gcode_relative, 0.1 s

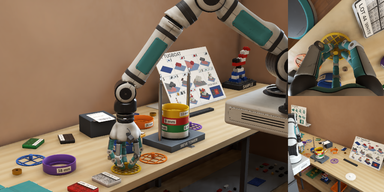R 425 407 23, 0 0 -100, 100 -1 0, 29, tips 0 -21 147, 23 -7 147, 14 20 147, -13 18 147, -24 -8 147. Base. Camera -638 1494 646, 65 -72 -25, -74 -67 0

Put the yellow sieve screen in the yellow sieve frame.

G91 G1 X0.0 Y0.0 Z0.0 A0.0 B0.0 C0.0 S18.2
M100 (thumb) 0.0 1.8 0.1
M100 (index) -2.4 0.4 0.1
M100 (middle) -0.8 -2.1 0.0
M100 (ring) 1.1 -1.4 0.1
M100 (little) 1.6 1.1 0.1
